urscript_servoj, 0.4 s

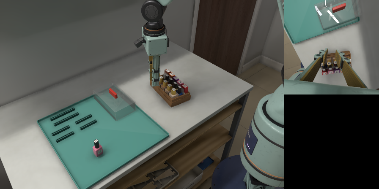R joints 10 22 124 -2 34 -27, 607 -110 133, -1 -2 -100, 32 -95 2, 36. Torso joints 23. Base. Camera 528 831 827, 11 -76 -64, -99 -13 -2
servoj([0.1757, 0.3878, 2.1593, -0.0375, 0.5989, -0.4707])
rq_move(203)
set_torso([0.023])
set_base([0.000, 0.000, 0.0000])

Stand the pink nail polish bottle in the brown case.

servoj([0.0055, 0.4389, 2.0605, 0.0023, 0.6410, -0.0321])
set_base([0.000, 0.000, 0.0001])
